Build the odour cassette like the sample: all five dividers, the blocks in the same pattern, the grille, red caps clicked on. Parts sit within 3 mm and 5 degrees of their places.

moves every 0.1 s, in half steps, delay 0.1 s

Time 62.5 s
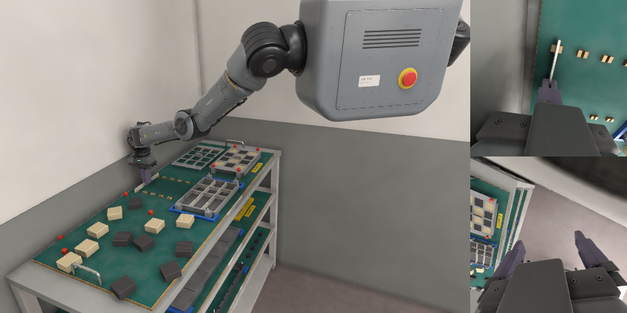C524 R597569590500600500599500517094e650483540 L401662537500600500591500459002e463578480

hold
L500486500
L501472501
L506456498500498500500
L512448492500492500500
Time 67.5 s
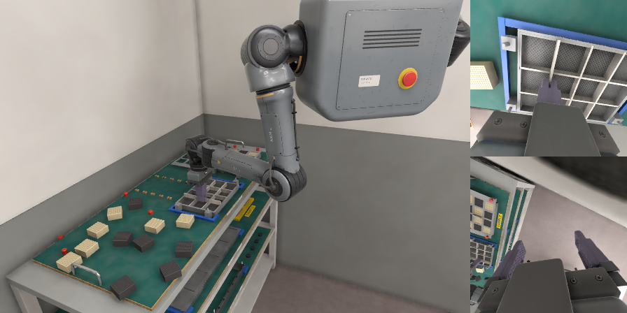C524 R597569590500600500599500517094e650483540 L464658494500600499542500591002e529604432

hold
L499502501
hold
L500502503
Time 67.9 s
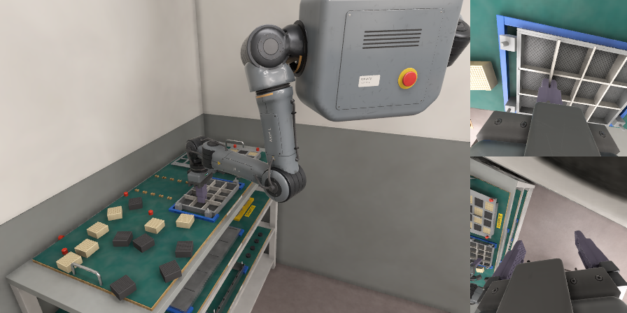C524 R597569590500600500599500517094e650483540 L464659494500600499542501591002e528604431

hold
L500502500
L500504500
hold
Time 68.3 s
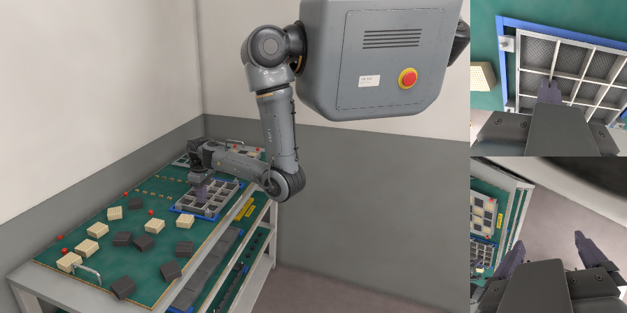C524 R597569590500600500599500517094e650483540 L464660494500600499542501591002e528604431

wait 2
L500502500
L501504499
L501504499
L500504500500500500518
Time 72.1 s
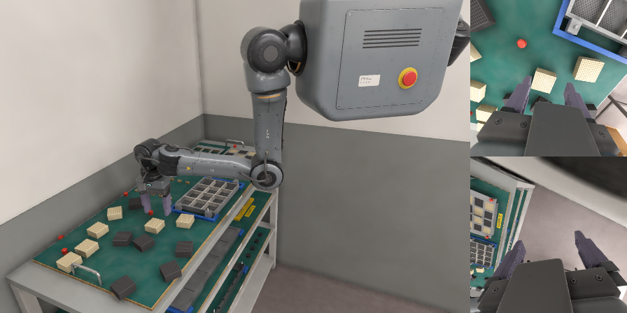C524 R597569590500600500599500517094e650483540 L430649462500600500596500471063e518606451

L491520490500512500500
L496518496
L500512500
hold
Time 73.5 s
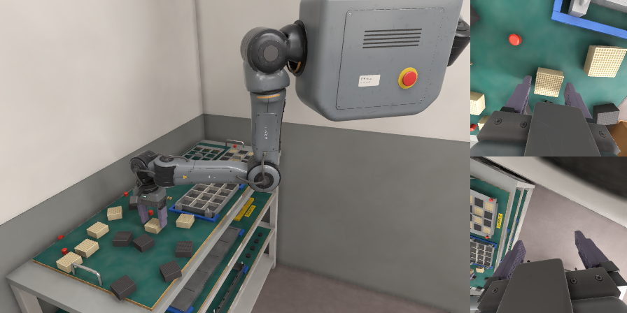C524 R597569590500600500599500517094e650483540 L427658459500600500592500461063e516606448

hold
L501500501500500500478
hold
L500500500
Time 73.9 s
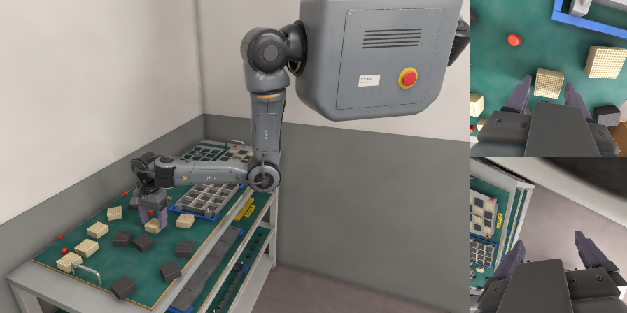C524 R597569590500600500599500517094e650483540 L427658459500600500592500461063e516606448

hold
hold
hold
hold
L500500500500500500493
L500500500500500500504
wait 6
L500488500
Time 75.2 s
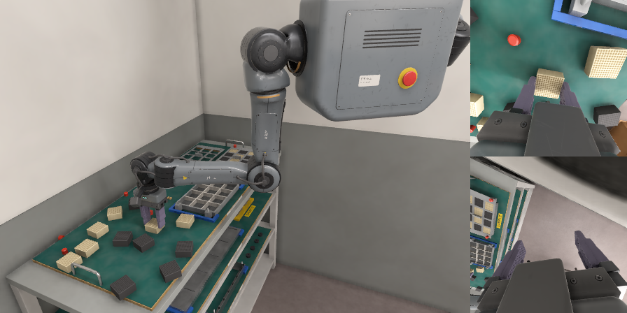C524 R597569590500600500599500517094e650483540 L427658459500600500592500461046e516606448

L501474501
L502456506
L508446512
L521454532500502500500
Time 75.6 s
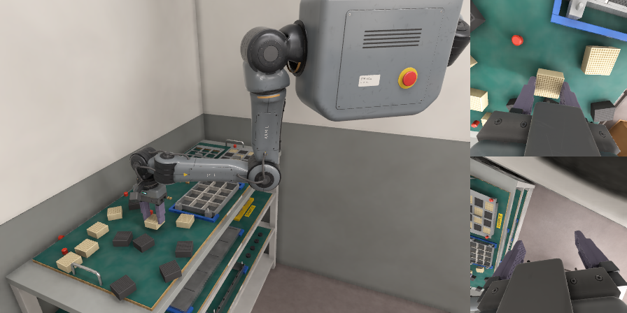C524 R597569590500600500599500517094e650483540 L428651460500600500592500461046e517606451

L534470553
L547486571
L553496581501502499500
L554500585
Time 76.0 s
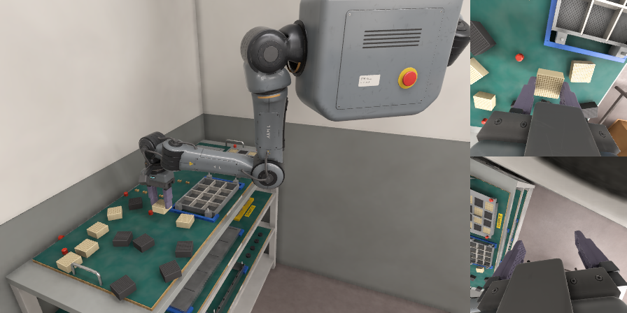C524 R597569590500600500599500517094e650483540 L435645470499600500592500460046e521606451

L553502584500502500500
L547506574500502500500
L538512558501502499500
L523522538
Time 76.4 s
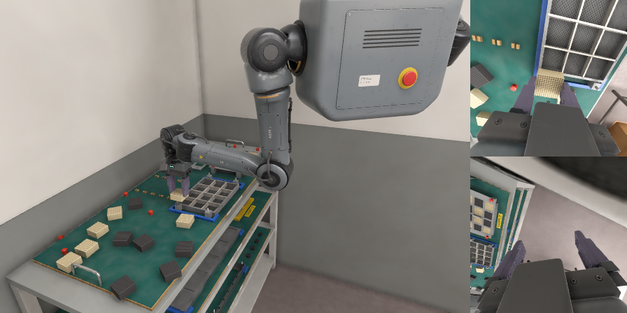C524 R597569590500600500599500517094e650483540 L446646488499600499591500459046e525605449

L512528519
L504524504
L500516500
hold
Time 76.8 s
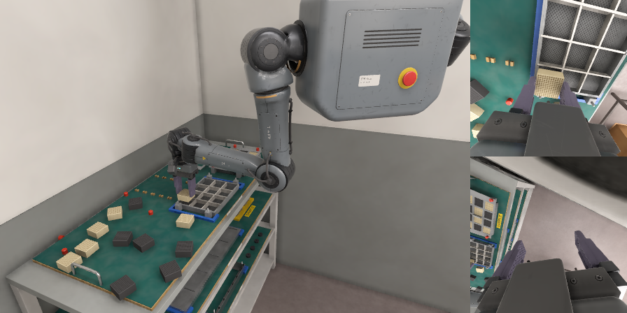C524 R597569590500600500599500517094e650483540 L450652494500600500591500459046e525606447

L499502501
hold
L500500500
hold
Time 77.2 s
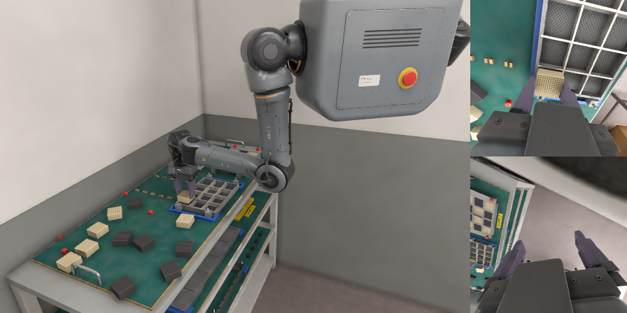C524 R597569590500600500599500517094e650483540 L449652494500600500591500459046e525606447

L501502499
L500504500
L500508500
L500510500
L500520500
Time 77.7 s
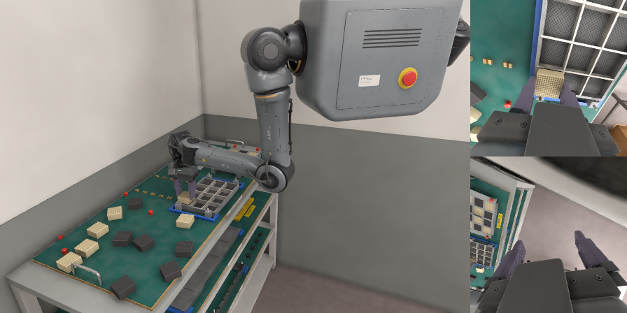C524 R597569590500600500599500517094e650483540 L450654494500600500591500459046e525606446

L500528500
L500518500
hold
hold
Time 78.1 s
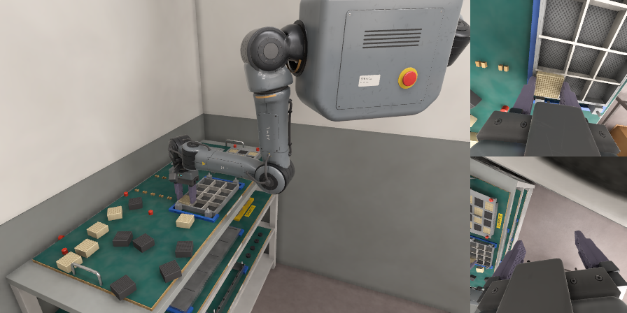C524 R597569590500600500599500517094e650483540 L450658494500600500591500458046e524606444

L500500500
hold
L499500499500500500510
L500500500500500500509
L500500500
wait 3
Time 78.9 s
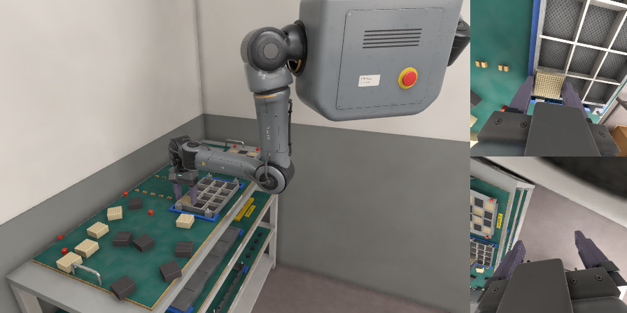C524 R597569590500600500599500517094e650483540 L450658494500600500591500458055e524606444

L500492500500500500508
L500480500
L490470501500498500500
L477462501500492500500
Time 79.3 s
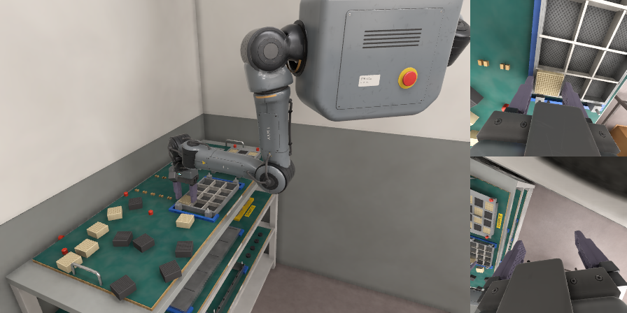C524 R597569590500600500599500517094e650483540 L449655494500600500591500459055e524606446

L456464502499482501500
L432480502499472501500
L416492502500466500500
L411496502500464500500
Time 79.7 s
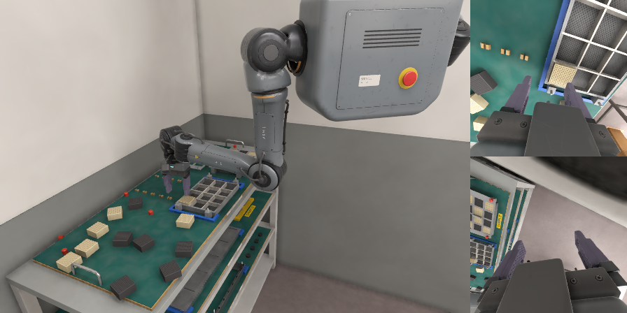C524 R597569590500600500599500517094e650483540 L438649494500600500597500474063e514606452

L411500502500464500500
L411500502500462500500
L411500502500462500500
L412500500500464500500
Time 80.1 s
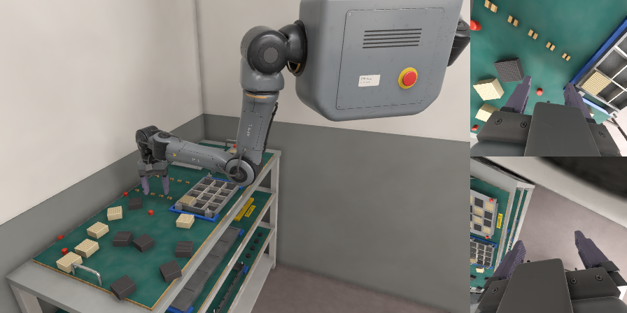C524 R597569590500600500599500517094e650483540 L418649494500600500600500503063e496603456

L423506501501468501500
L438514502500474503500
L460520500499484501500
L482520500500494500500
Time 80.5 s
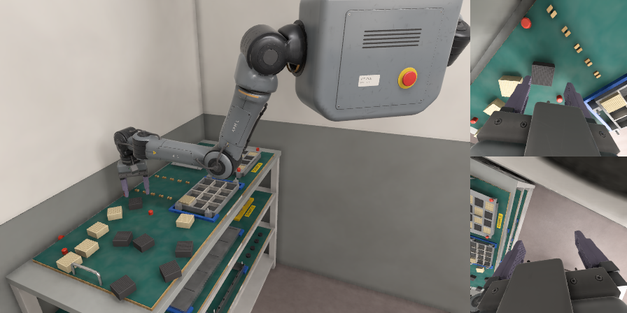C524 R597569590500600500599500517094e650483540 L403650495500600500597500523063e486600458

L496516501
hold
hold
hold
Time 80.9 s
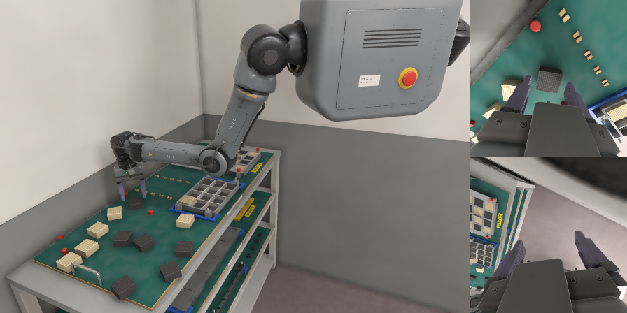C524 R597569590500600500599500517094e650483540 L401653495500600500597500526063e483599458

L501504499
L503510497
L503518497
L504520499
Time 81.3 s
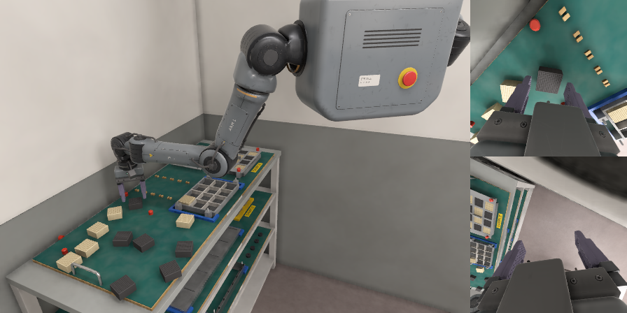C524 R597569590500600500599500517094e650483540 L401655494500600500597500526063e484599458

L503516500
L500512500
hold
hold
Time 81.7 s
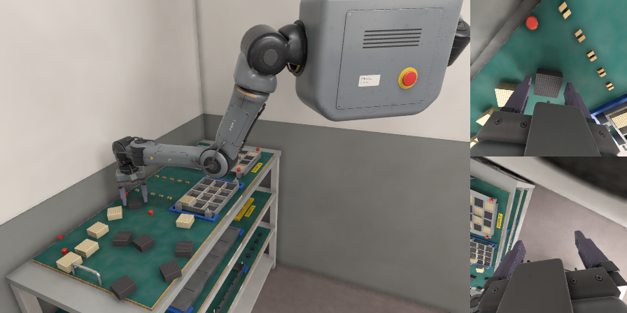C524 R597569590500600500599500517094e650483540 L402658494500600500597500526063e484599458

L500500500501500501478
hold
L500500500500500500500
hold
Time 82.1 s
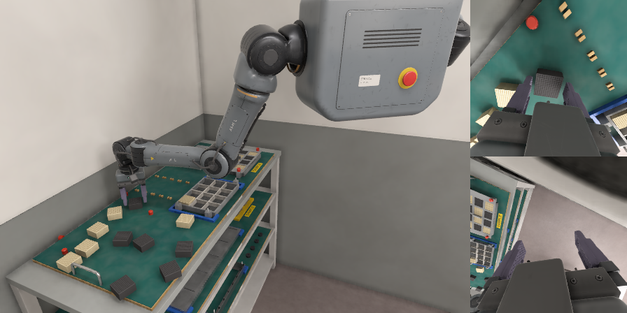C524 R597569590500600500599500517094e650483540 L402658494500600500597500526052e484599457

hold
hold
L500500500500500500493
L500500500500500500504
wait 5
L500486500
L503472500
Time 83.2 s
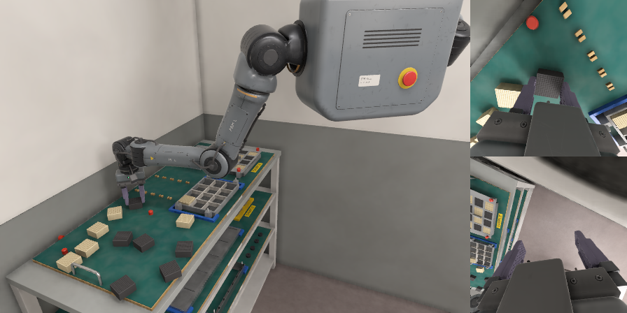C524 R597569590500600500599500517094e650483540 L402658494500600500597500526046e484599458

L514460504500506500500
L534456508500512500500
L562468512500522500500
L584486516499530499500
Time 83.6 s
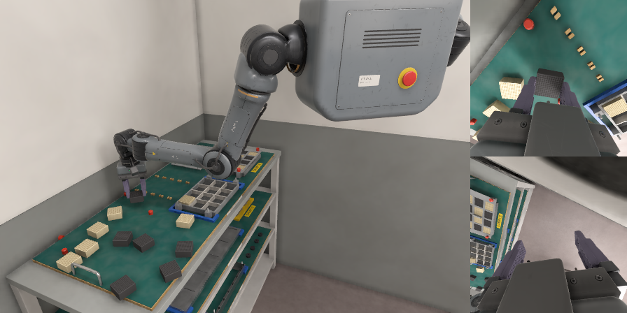C524 R597569590500600500599500517094e650483540 L406649495499600500598501519046e491601457

L597496519499536499500
L599500522500538500500
L601502520500538500500
L602502522500538497500
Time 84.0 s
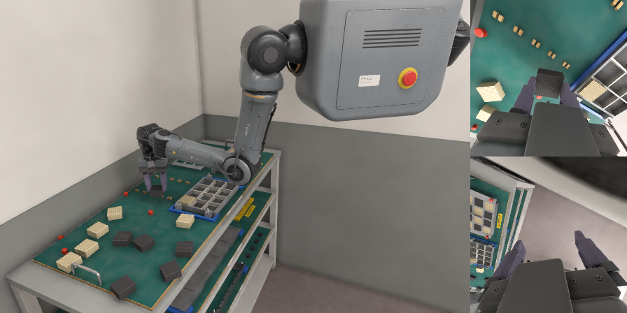C524 R597569590500600500599500517094e650483540 L425648499499600500600501496046e503605455

L599500522500536497500
L594502521500534500500
L578510516500528500500
L557516511500522497500
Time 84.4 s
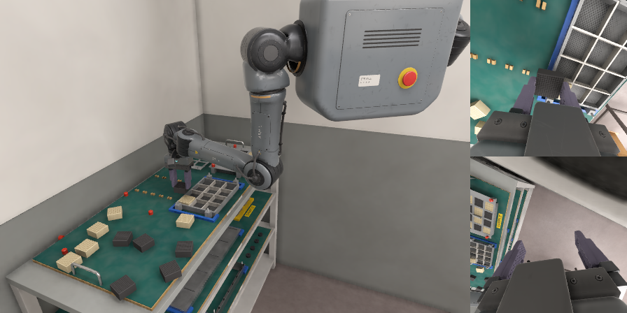C524 R597569590500600500599500517094e650483540 L449649504499600500594501466046e520606448

L529516506501512499500
L508514503500504500500
hold
L500502500
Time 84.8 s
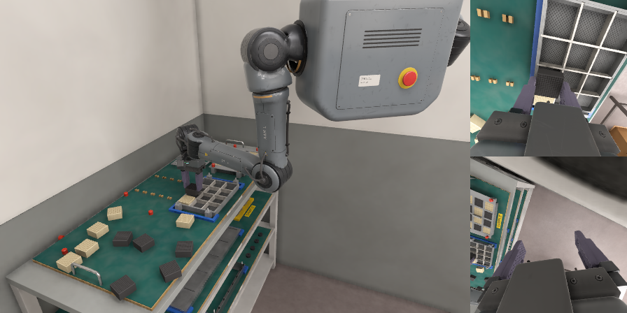C524 R597569590500600500599500517094e650483540 L455652505500600500591500458046e522606447

hold
L500500500
hold
L500502500
L500504500
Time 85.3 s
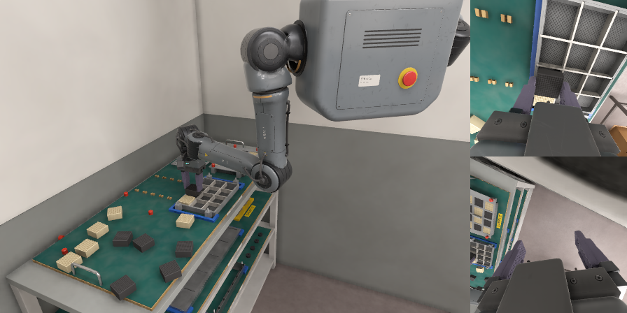C524 R597569590500600500599500517094e650483540 L455652505500600500591500458046e522606447

L500508500
L500512500
L500520500
L500526500
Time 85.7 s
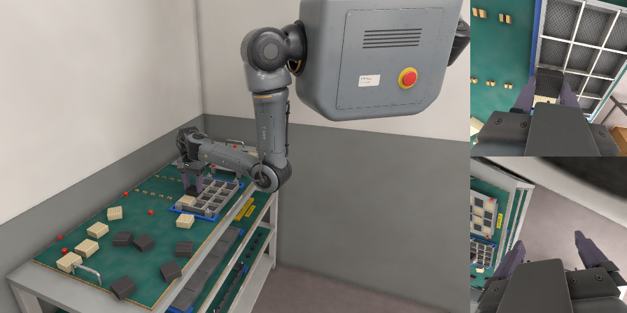C524 R597569590500600500599500517094e650483540 L455654505500600500591500458046e522606446

L499518499
hold
hold
hold
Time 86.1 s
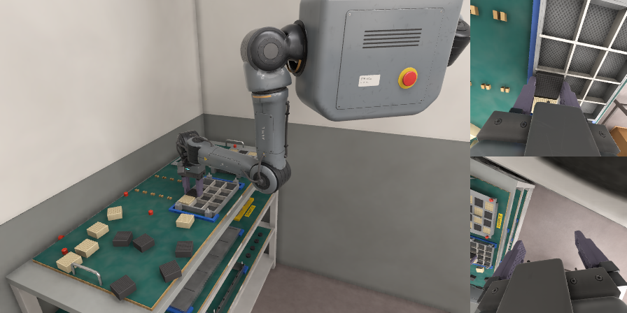C524 R597569590500600500599500517094e650483540 L455658505500600500591500458046e521606445

hold
L501500501500500500510
L501500501500500500509
L500500500
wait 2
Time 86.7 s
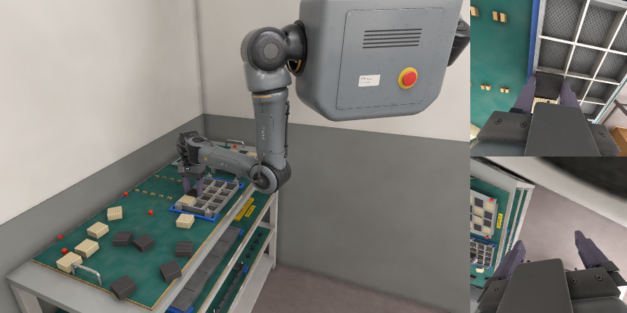C524 R597569590500600500599500517094e650483540 L455658505500600500591500458054e521606445

hold
L500498500500500500508
L500486500
L497472497
L488462487
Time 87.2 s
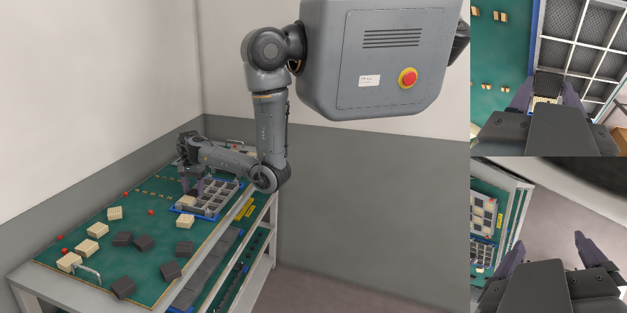C524 R597569590500600500599500517094e650483540 L455656505500600500591500458059e521606445

L475458474499500501500
L455470452497502503500
L436486434494502502500
L427494423494502502500
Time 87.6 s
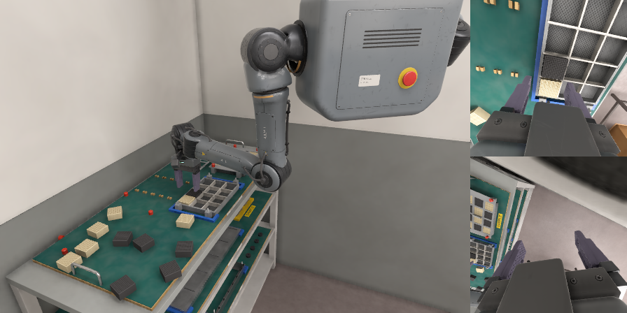C524 R597569590500600500599500517094e650483540 L447648497499600499591501458063e520606448

L424498420494502502500
L426500419494502502500
L424500420494502502500
L424500420494502502500
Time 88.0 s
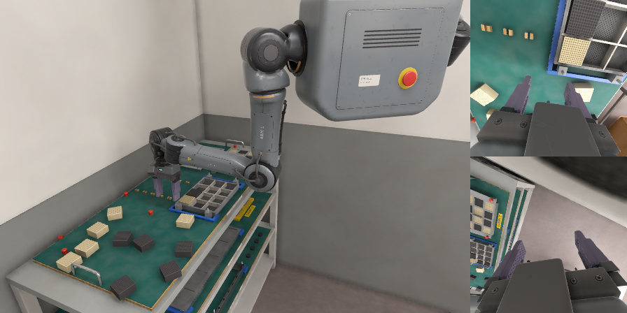C524 R597569590500600500599500517094e650483540 L431648480497600495590500456063e512606448

L424498420494502505500
L426498419494502505500
L424500418494502502500
L424500420494502502500
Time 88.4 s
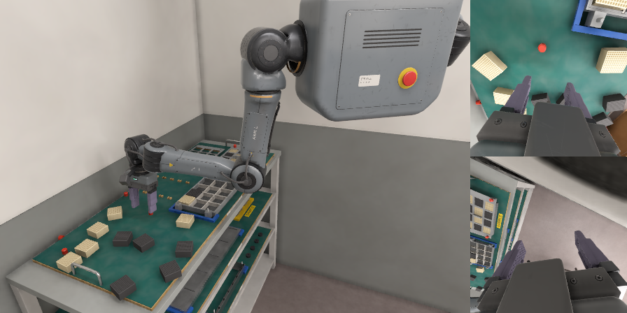C524 R597569590500600500599500517094e650483540 L416648464495599491589500455063e504605446

L424498420494502502500
L424500420494502505500
L424500420494502505500
L426498419494502502500
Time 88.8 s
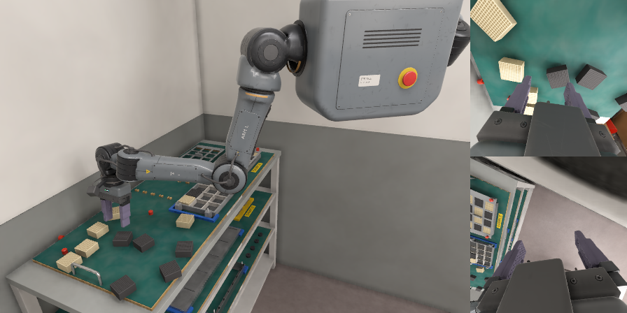C524 R597569590500600500599500517094e650483540 L399648446493599487589500454063e491602440

L424498420494502502500
L431502428496502504500
L441506437496502504500
L460508458
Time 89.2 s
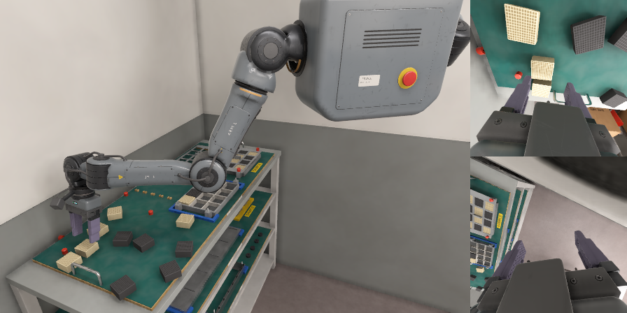C524 R597569590500600500599501517094e650483540 L381648427491598483588500452063e474594430

L479508479
L493506493
L500502497
hold
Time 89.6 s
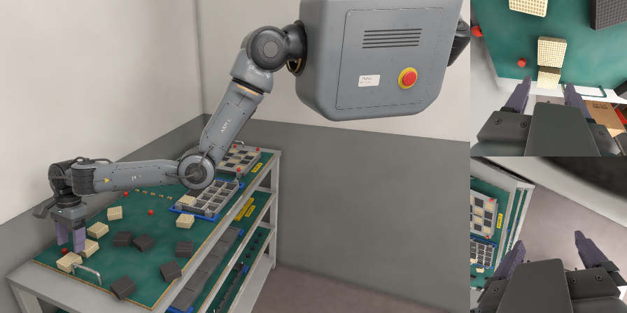C524 R597569590500600500599500517094e650483540 L377650423490598482588500452063e471592428

hold
hold
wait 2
L500502503
hold
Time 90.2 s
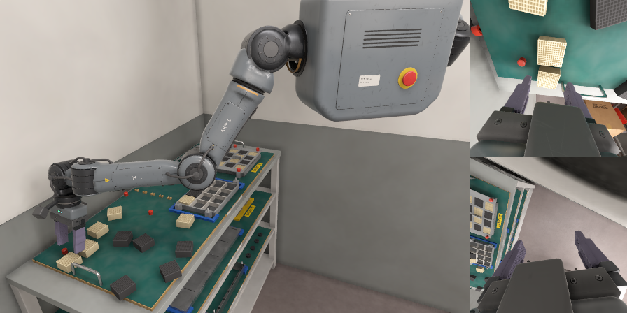C524 R597569590500600500599500517094e650483540 L377650423490598482588500452063e471592428

hold
hold
L499508499
L499518496
L499528493
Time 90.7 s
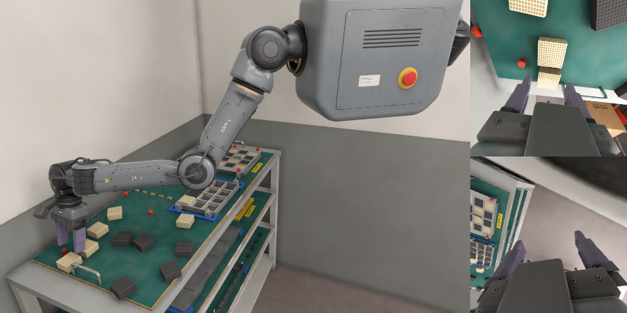C524 R597569590500600500599500517094e650483540 L377650423490598482588500452063e471592428

L498532491
L498526494
L497518497
hold
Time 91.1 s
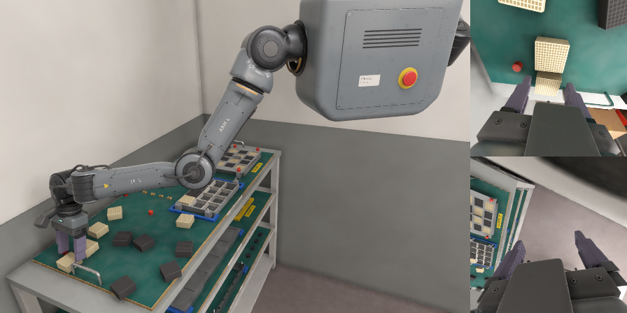C524 R597569590500600500599500517094e650483540 L376657421490598482588500452063e470591426

hold
L500500500499500501478
hold
hold
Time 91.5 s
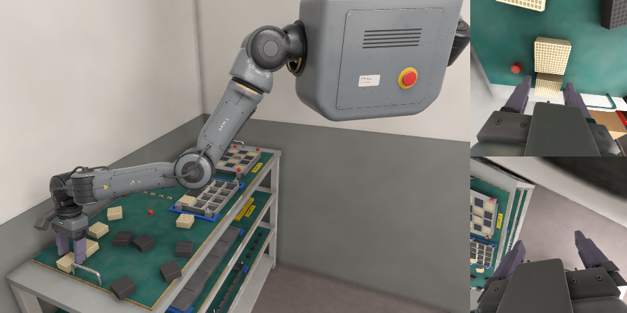C524 R597569590500600500599500517094e650483540 L376657421490598482588500452063e470591426

hold
hold
hold
hold
L500500500500500500493
L500500500500500500504
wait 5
L500488500
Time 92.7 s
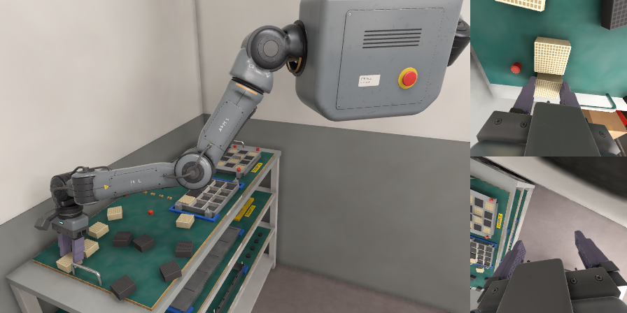C524 R597569590500600500599500517094e650483540 L376658421490598481588500452046e470591426

L501472501
L505452506
L513442515
L530454537
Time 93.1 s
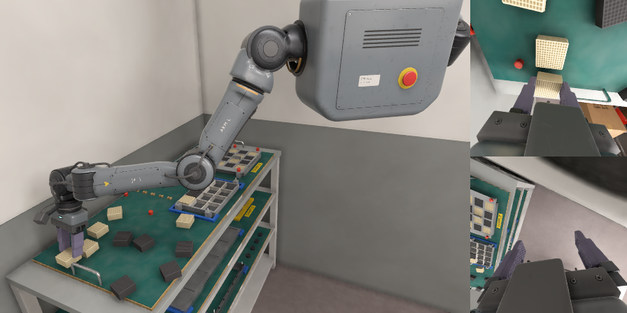C524 R597569590500600500599500517094e650483540 L377650422489598482588501452046e472593428

L548476557500498497500
L561492574
L566498580500498500500
L569500583500498500500
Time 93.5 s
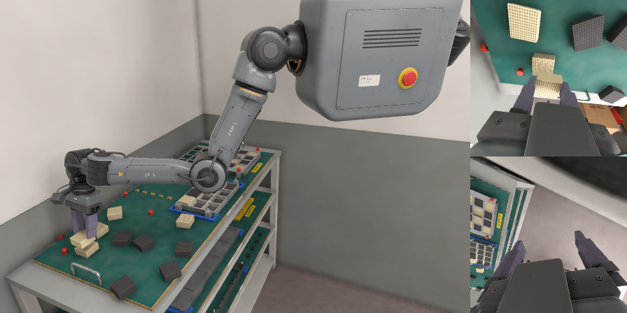C524 R597569590500600500599500517094e650483540 L386645433490598482588500453046e480597433

L569502583
L567502585501498499500
L569500583
L569500583
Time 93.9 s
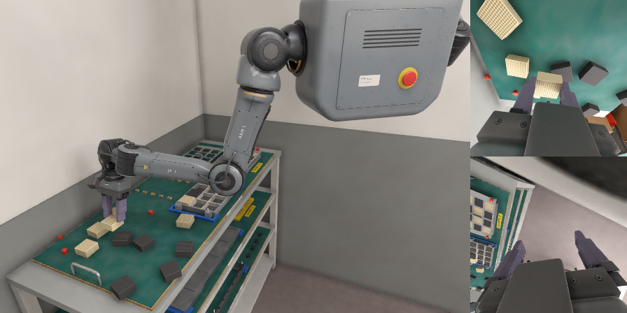C524 R597569590500600500599500517094e650483540 L403645454490598482589500454046e495603439

L569502583500498500500
L567502582
L567500582
L569500583501498499500e520504504
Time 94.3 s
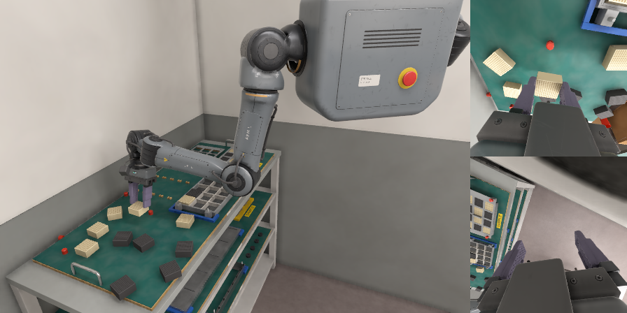C524 R597569590500600500599500517094e650483540 L417645470490598481589501455046e501605440

L569500583
L567500582
L567500585500498500500
L567500585
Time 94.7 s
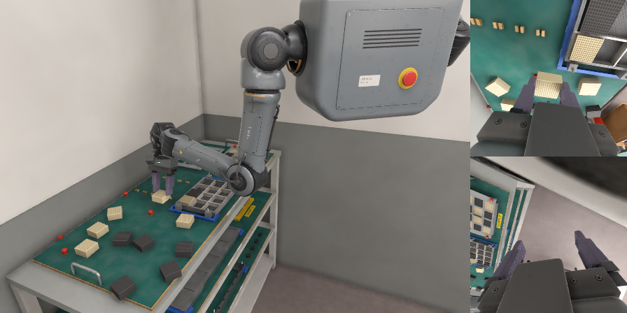C524 R597569590500600500599500517094e650483540 L432645489490598481590501456046e504605441

L567500582501498499500
L567500582
L567500585
L567500585501498501500
